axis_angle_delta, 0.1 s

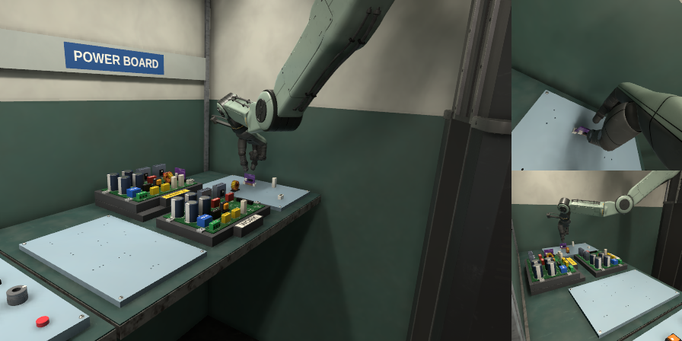R 467 -596 74, 0 0 -100, -47 -88 0, 7, tips 19 38 149, 21 75 150, 8 53 89, -13 48 79. Camera 93 596 370, 27 -93 -24, -96 -29 4

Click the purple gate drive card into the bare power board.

position: 0.0 0.1 -0.3; rotation: -0.95 -0.26 0.16 0.1; gripper: 0.7; thumb: 0.0 0.0 0.0; index: 0.0 0.0 0.0; middle: 0.0 -0.1 0.1; ring: 0.0 0.0 0.0
